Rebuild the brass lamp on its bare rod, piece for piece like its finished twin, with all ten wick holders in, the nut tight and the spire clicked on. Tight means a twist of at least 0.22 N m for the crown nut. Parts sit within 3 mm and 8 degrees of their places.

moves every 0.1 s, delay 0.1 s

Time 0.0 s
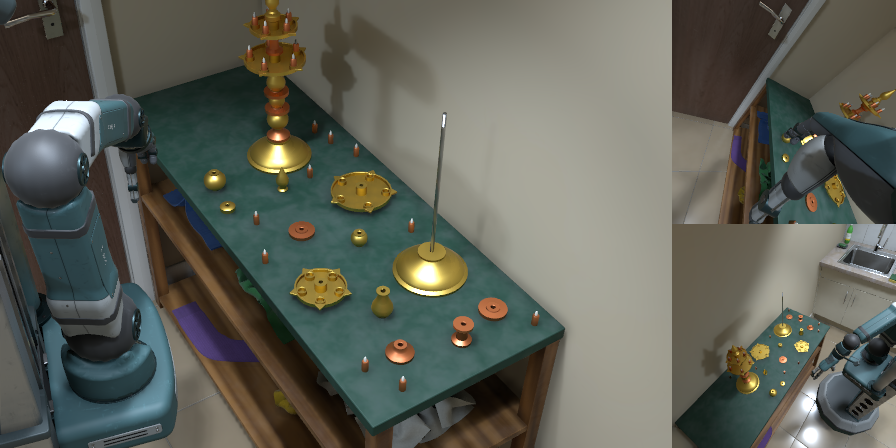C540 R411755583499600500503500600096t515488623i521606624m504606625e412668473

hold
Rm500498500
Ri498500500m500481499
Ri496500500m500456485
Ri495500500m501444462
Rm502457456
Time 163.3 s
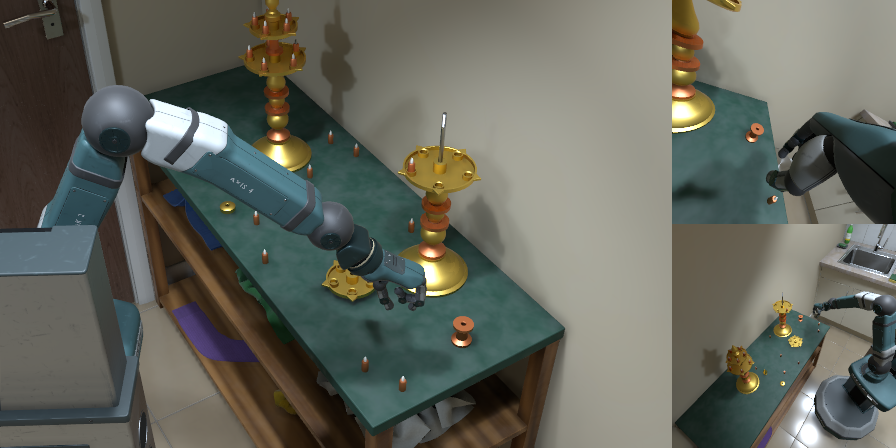C540 R529778520503599510600497493012t515527624i515566625m507543574e426674510

R499538465494499502500
R499537468494499502500
R500532478496499501500
R501524488497499500500
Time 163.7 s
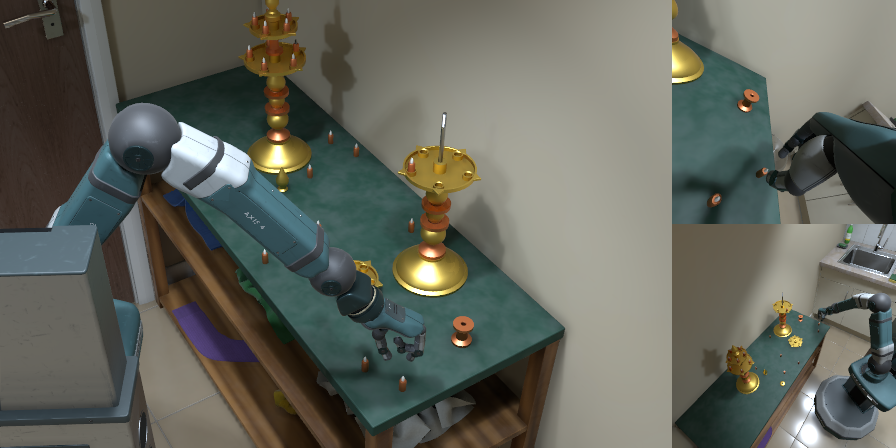C540 R529792508500600502600500494012t515527624i515566625m507543574e435679506

R501513494
hold
hold
hold
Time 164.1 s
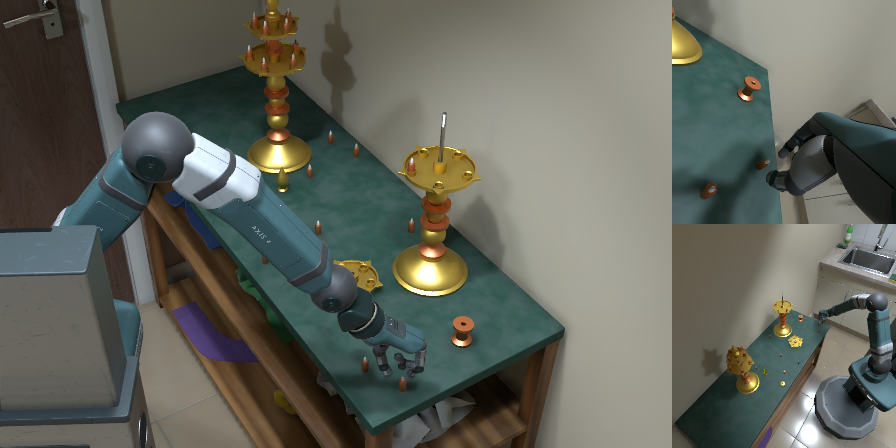C540 R529799505500600500600500495012t515527624i515566625m507543574e440682505

R503505502
R505511504500499500500
R506517505
R504519504
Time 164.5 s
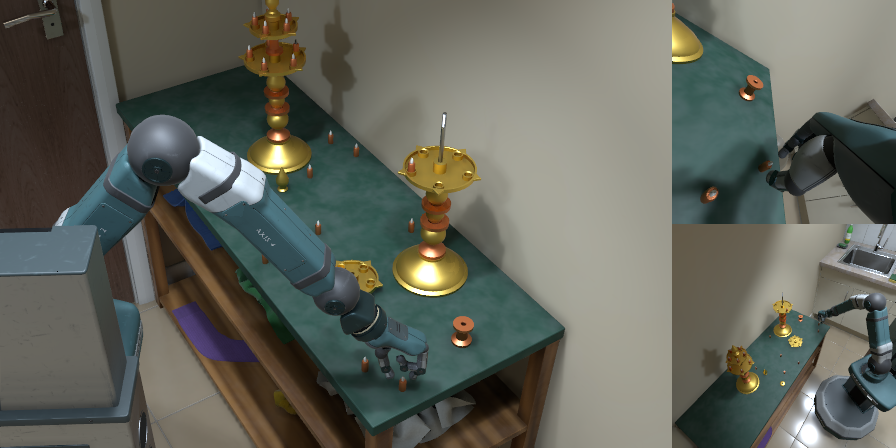C540 R530801505500600500600500496012t515527624i515566625m507543574e442683505

R502516502
R501511501500500500500
R500505500
R500502500
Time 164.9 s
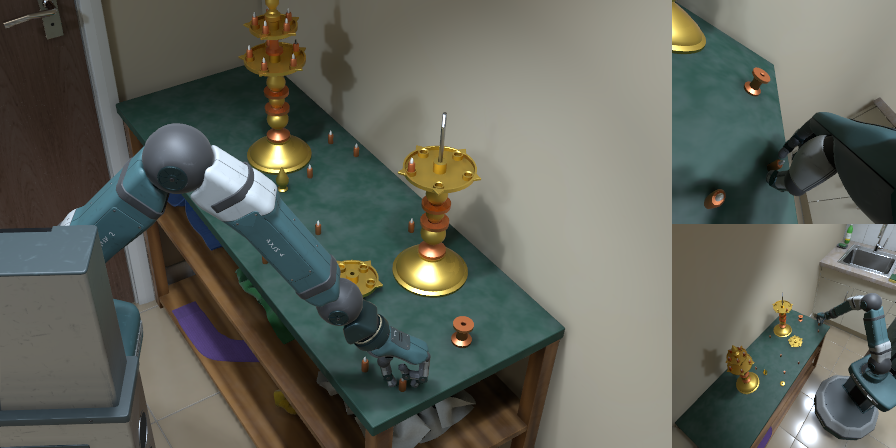C540 R531807506500600500600500496012t515527624i515566625m507543574e446687505

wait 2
Rt500504500i500496500
hold
Rt500504500
Rt500504500i500496500
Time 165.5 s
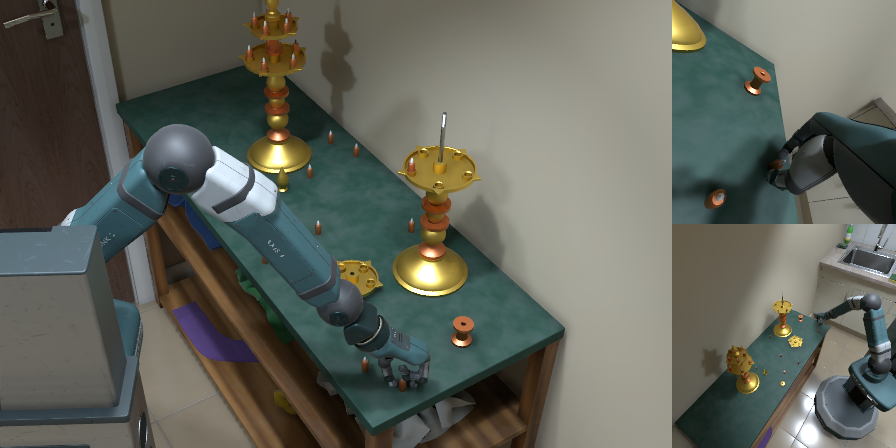C540 R532808506500600500600500497009t515530624i515564625m507543574e446687505

Ri500496500
Rt500504500
Rt500504500i501496500
Rt500499500i500499500
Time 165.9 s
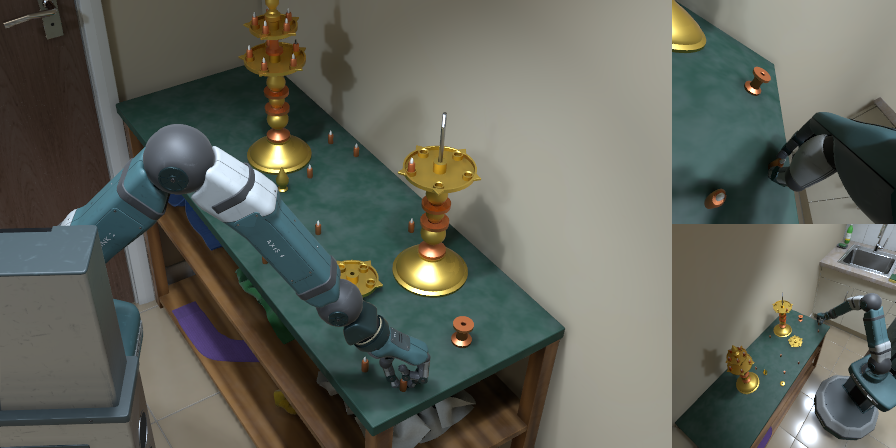C540 R531808506500600500600500497004t515533624i516560625m507543574e446687505

Rt500505498i501494498m500500499
Rt501511496i502489496m500500497
Rt501516495i502486495
Rm500500497
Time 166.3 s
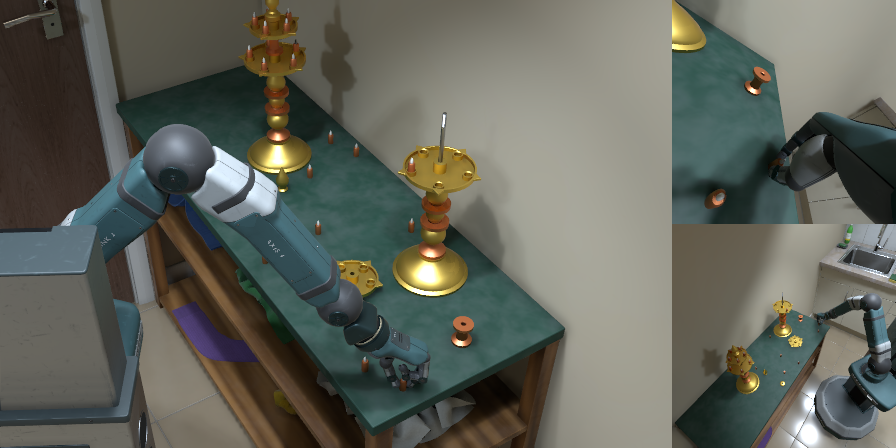C540 R531808506500600500600500497001t515535624i516558625m507544572e446687505

R500498500i502486495m500500497
R500493500m500500497
R500486501m500500497
R502475505500499500500m500500497
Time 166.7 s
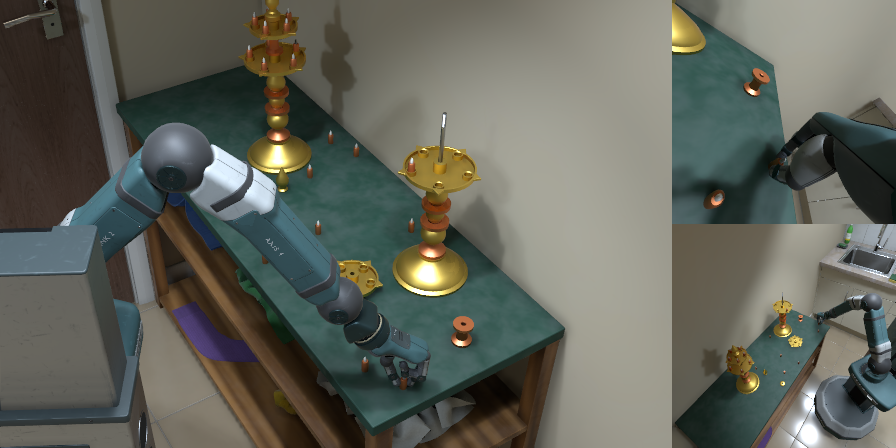C540 R531806506500600500600500496000t515535624i516558625m507544569e446687505

R506466510500498500500
R511459517500496500500m500500497
R514457524500495500500
R516456529500495500500t502514496m500500497
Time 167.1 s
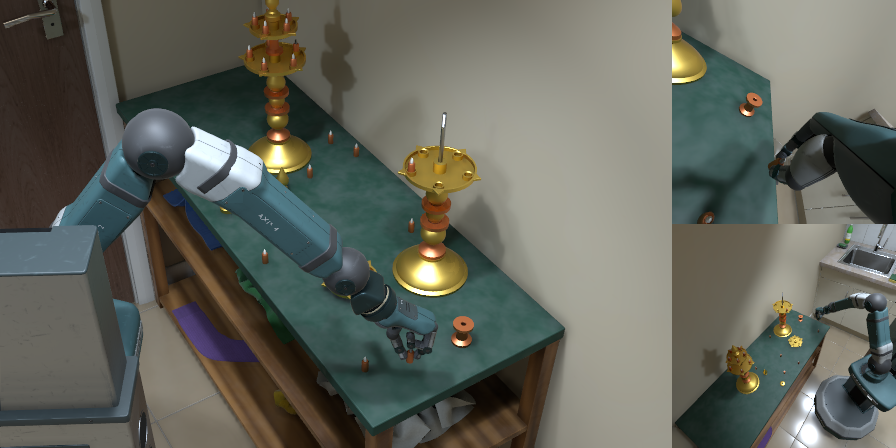C540 R535791511500600500600500500000t515535624i516558625m507544566e440682507

R517457531500494500500
R518457532500494500500
R518459533500494500500t502514495m500501499
R517459534500495500500
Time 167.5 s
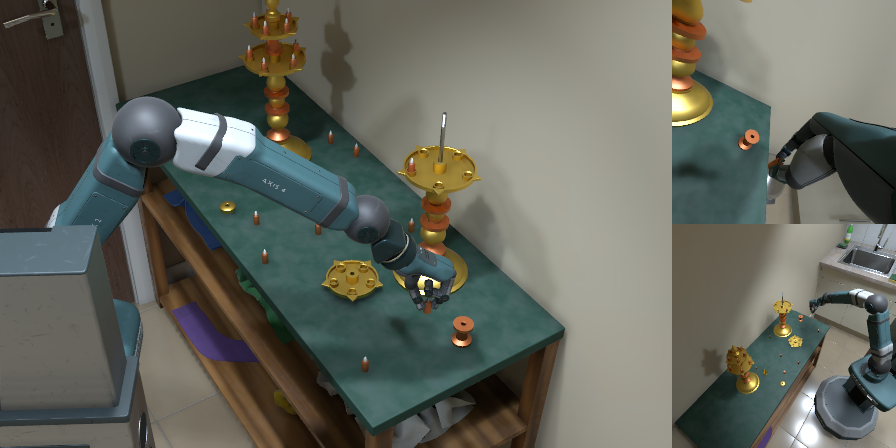C540 R542773524500600500600500509000t515535624i516558625m507544563e436679511

R517459534500495500500
R517460534500495500500
R518461536500495500500
R518462537500495500500
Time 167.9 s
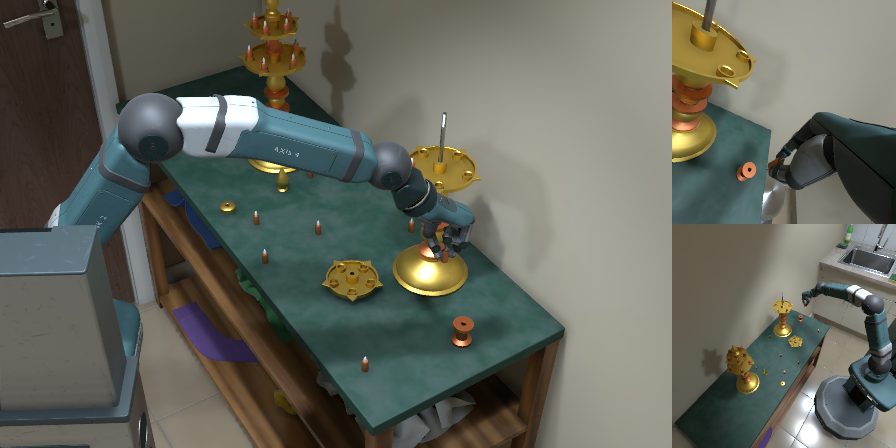C540 R548758536500600500599500516001t516536624i516558625m507545563e437680515

R517464539500494500500
R516467542500494499500
R515471545500494499500
R513477548500493500500
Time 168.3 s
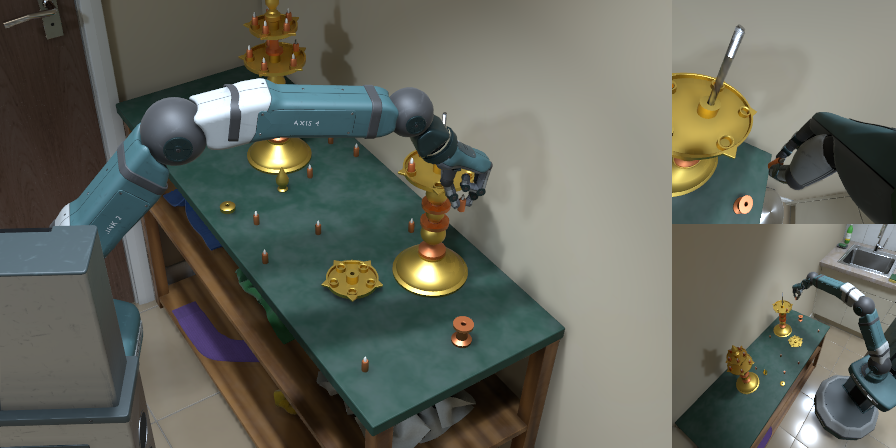C540 R557741554500600500597500525001t516536624i516558625m507545563e443686520

R511484548500493500500
R508494542501495500500
R506501533501496499500
R503507522
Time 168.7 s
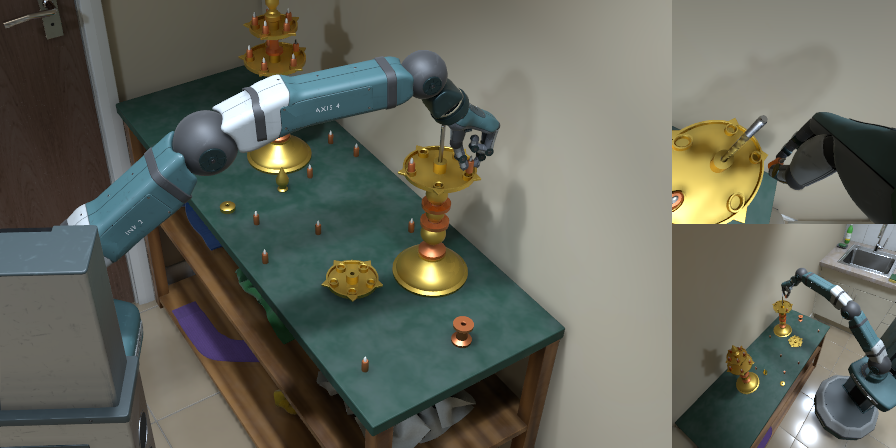C540 R561736570499600500594501533001t516536624i516558625m507545563e452697529

R502510512500498499500
R500509506500499500500
hold
R500501501
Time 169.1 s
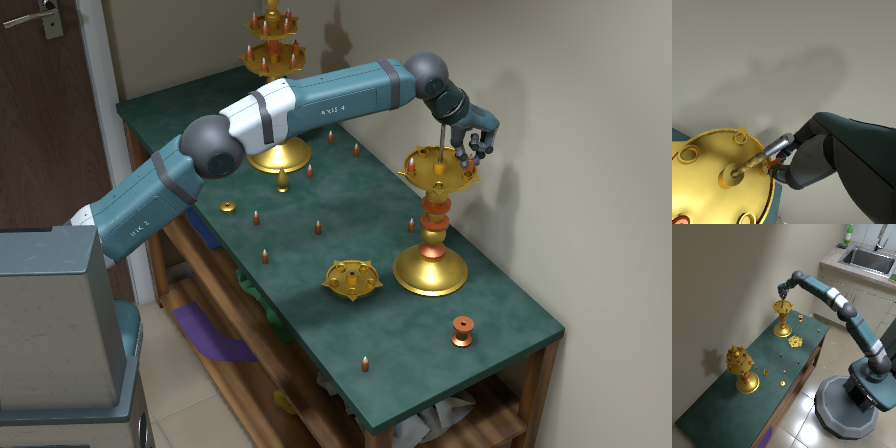C540 R562740577500600500593500536001t516536624i516558625m507545563e454701532

R500500500
hold
hold
hold
R500503500
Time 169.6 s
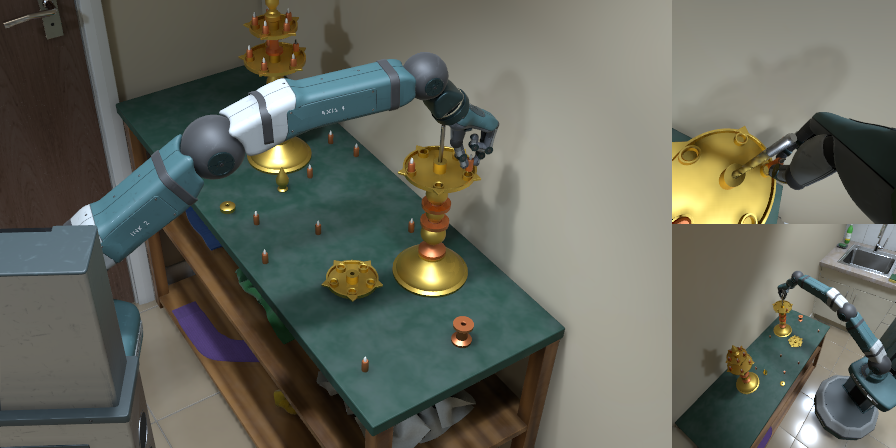C540 R562740577500600500593500536001t516536624i516558625m507545563e454701532

R499507499
R499507499
R499504499
R500503500
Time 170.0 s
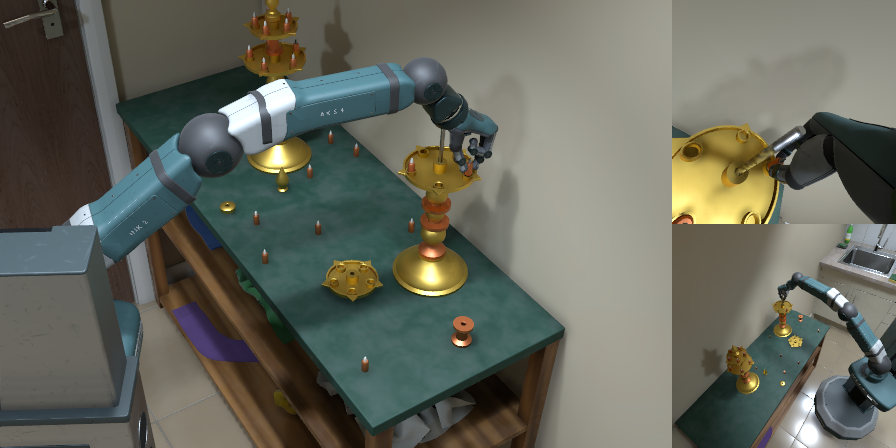C540 R562742577500600500593500536001t516536624i516558625m507545563e454700531

R500504500
hold
hold
hold
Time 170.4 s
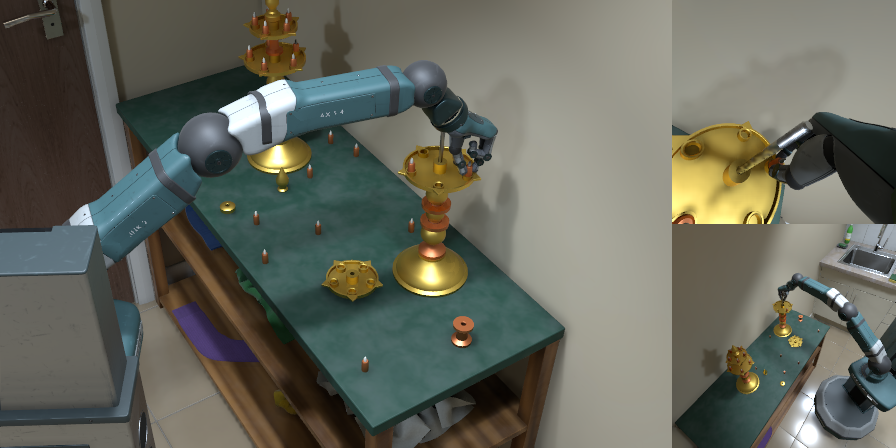C540 R562743577500600500593500536001t516536624i516558625m507545563e454700531

R500502500
R500504500
hold
R500501500
hold
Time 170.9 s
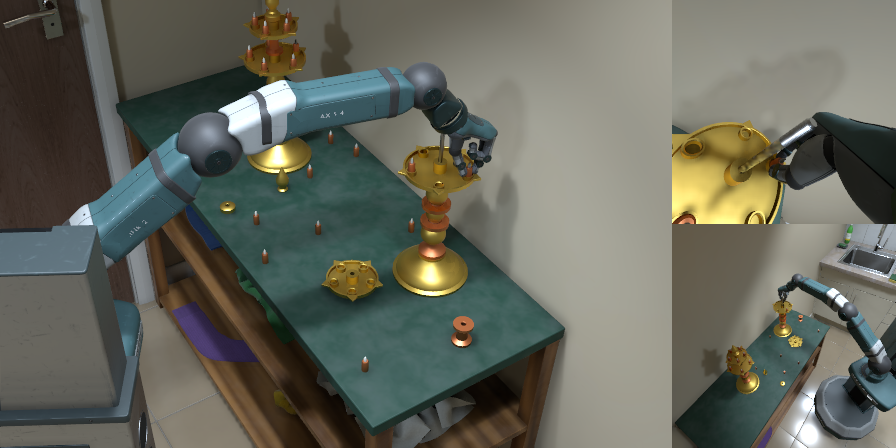C540 R562744577500600500593500536001t516536624i516558625m507545563e454700531

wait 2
Rt500510497i502489496
Rt500503499i501496499
Rt500499500i500501500
Rt500497500i499503500
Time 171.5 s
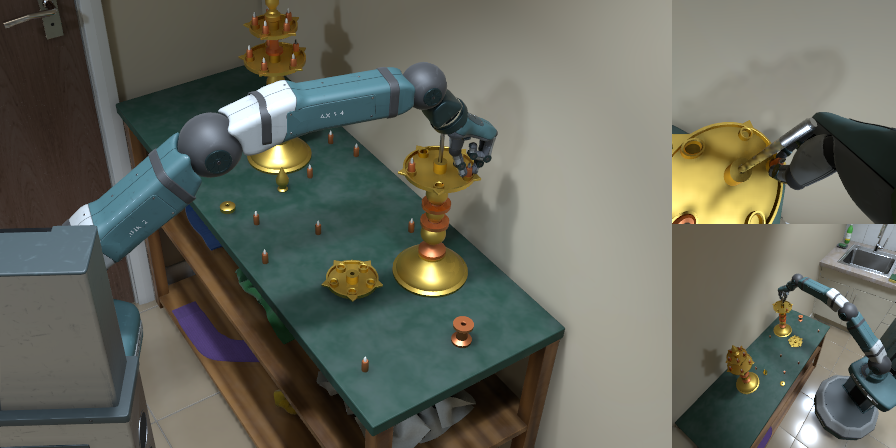C540 R562744577500600500593500536001t516535624i516558625m507545563e454700531

Rt500495500i499505500
Rt500494500i499507500m500499505
Ri499508500m500499504
Ri499508500m499499508
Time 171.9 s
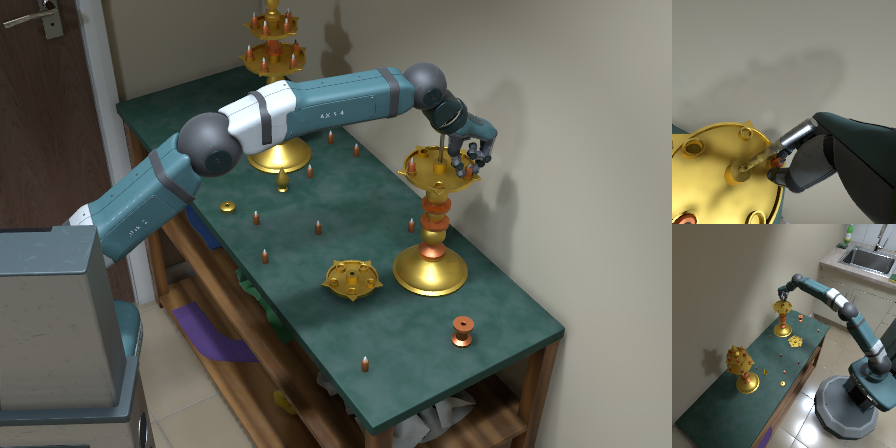C540 R562744577500600500593500536007t515530624i516561625m507545564e454700531

R500499500i500506500m499500504
R499489497i500501500m499501504
R498478493i500498500m500500502
R495479485500501499500m500500502
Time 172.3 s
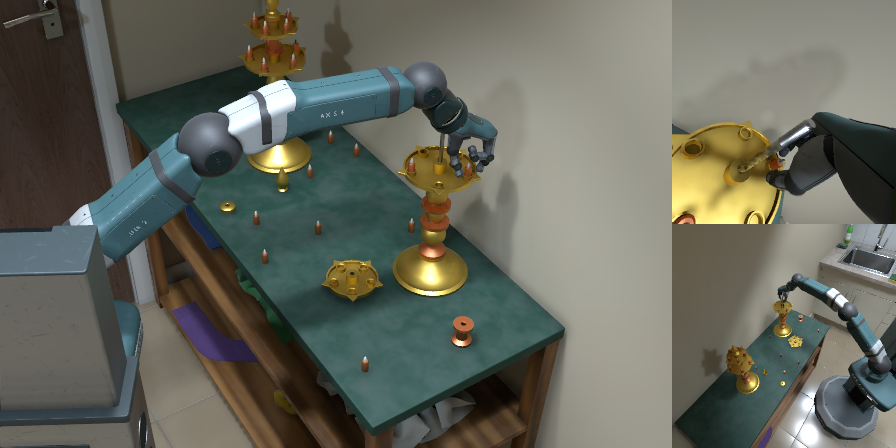C540 R562743576500600500593500536013t515528624i515569625m506544570e453699531

R492488477500502499500m500500502
R487500467499503500500m500500502
R483511460498503500500m500500502
R480521457498503499500
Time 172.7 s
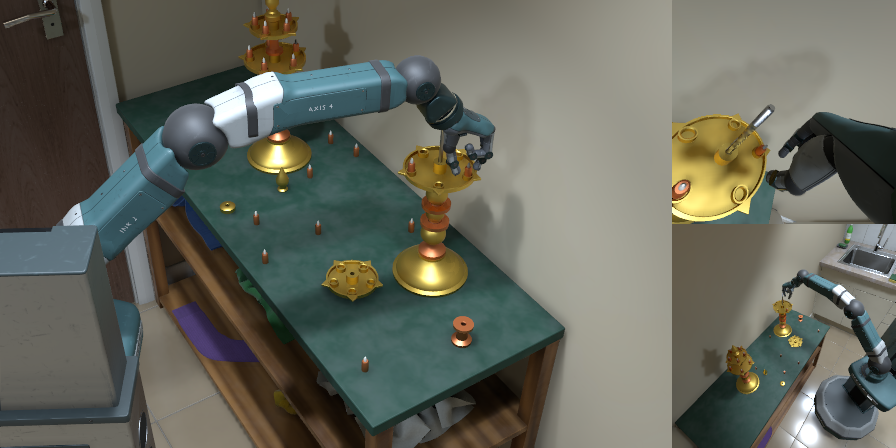C540 R558738567501600499594500533013t515527624i515567625m506544573e448692526

R477526458498502499500
R475530462497501499500
R473533464497501500500
R472535466497501500500
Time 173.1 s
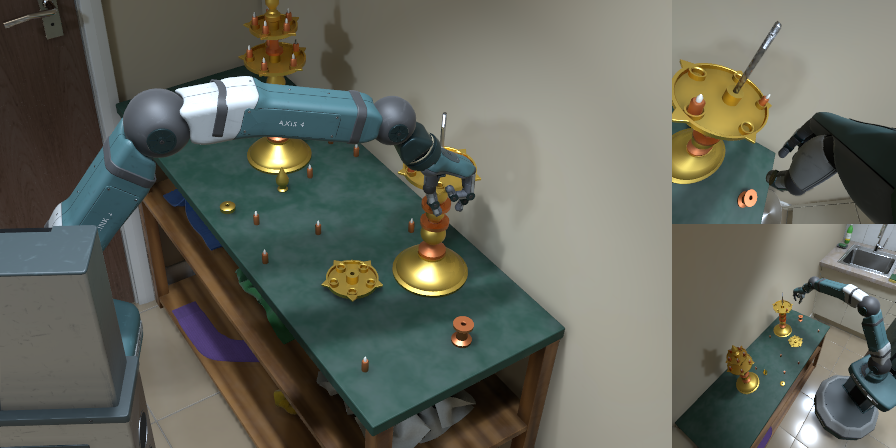C540 R549748550503600496595499530012t515527624i515567625m506543574e436681519

R472536468497500499500
R472537470497500499500
R471537470497500500500
R471537471497500500500
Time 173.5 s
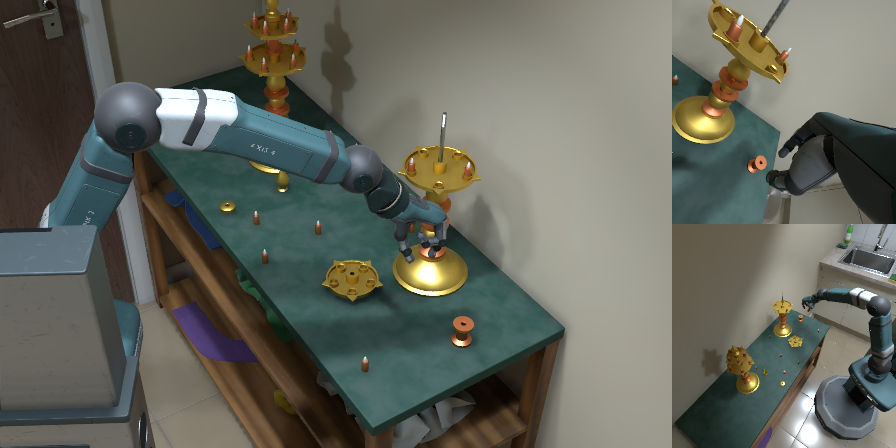C540 R537763537504600492596498530012t515527624i515567625m506543574e429676514

R471538472497500500500
R471539472497501500500
R471538472497501500500
R473538474497501500500
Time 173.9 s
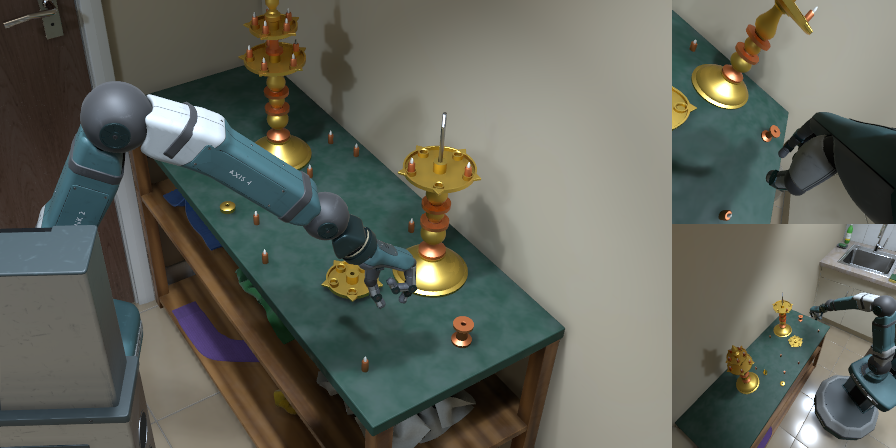C540 R526778527505599488596499529012t515527624i515567625m506543574e425674511

R476538477497501500500
R483533484
R490524492
R496513497499500500500
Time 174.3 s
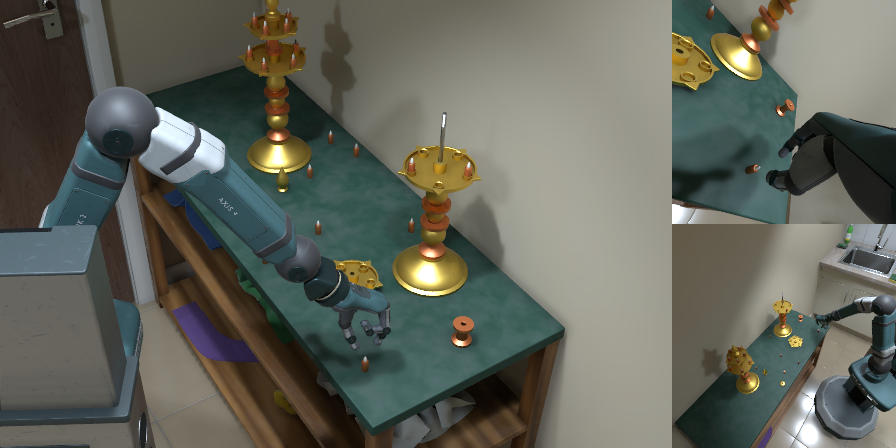C540 R515793517505599484596500528012t515527624i515567625m506543574e428675510

R499505498
hold
hold
R502505503500499500500
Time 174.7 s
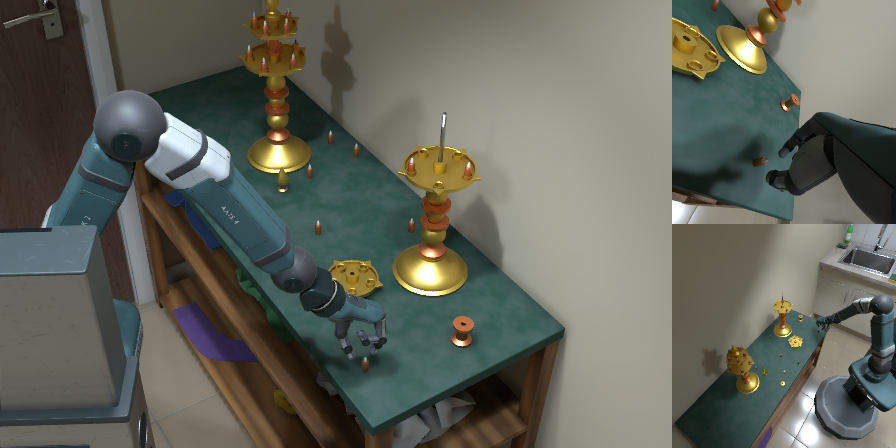C540 R513798516505598483596500528012t515527624i515567625m506543574e430676509

R504511505
R504518506500499500500
R503520504500499500500
R501517503
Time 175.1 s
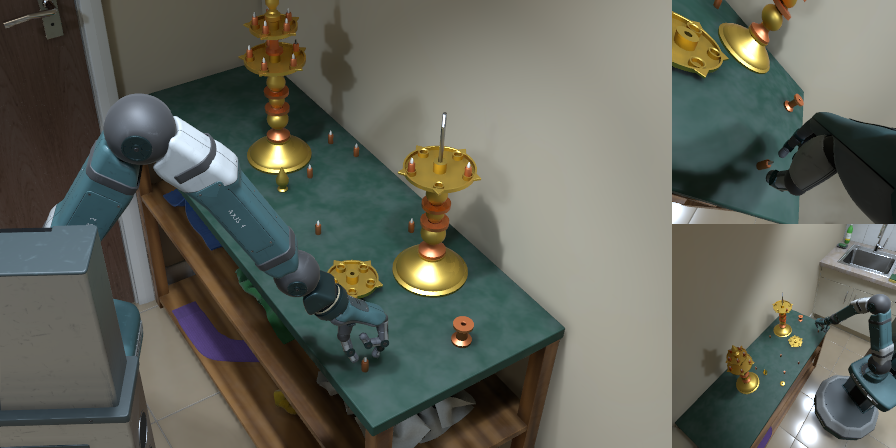C540 R515803517505598483596500529012t515527624i515567625m506543574e434678510

R500511501
R500505501
hold
hold
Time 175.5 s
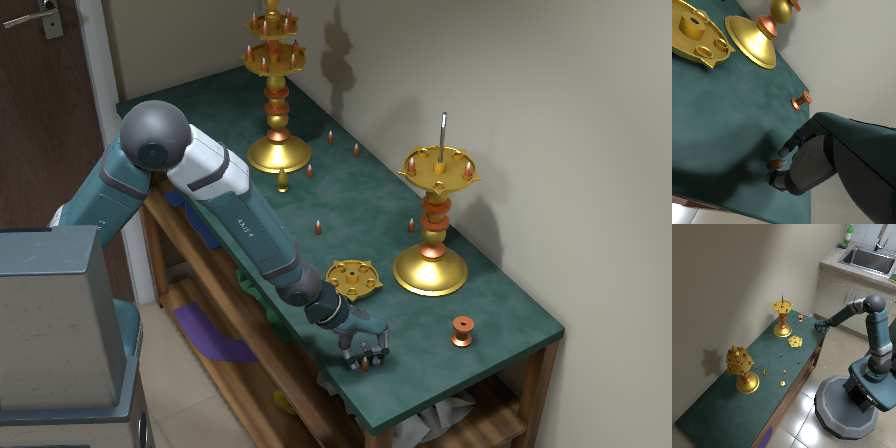C540 R515808518505598483596500530012t515527624i515567625m506543574e438681511

R500500500
Rt500504500i500497500
hold
Rt500504500i500497500
Rt500504500i500497500
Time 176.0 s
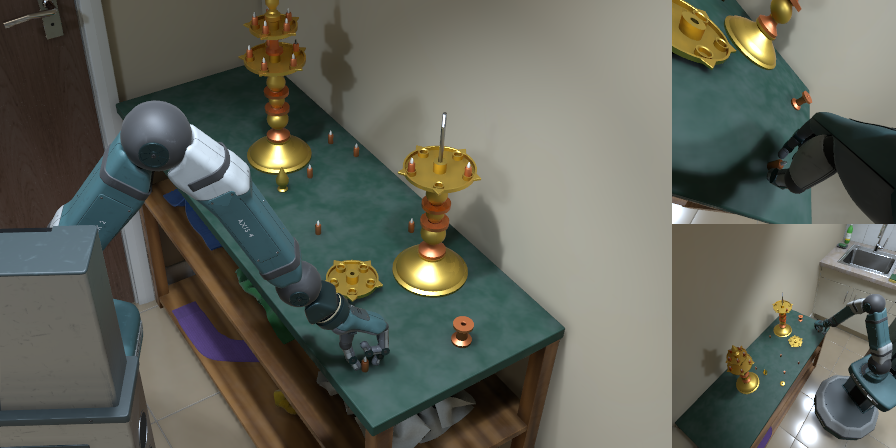C540 R515808518505598484596500530008t515531624i515565625m506543574e438681511

Ri500497500
Rt499504500i500496500
Rt499504500i500496500
Rt500504500
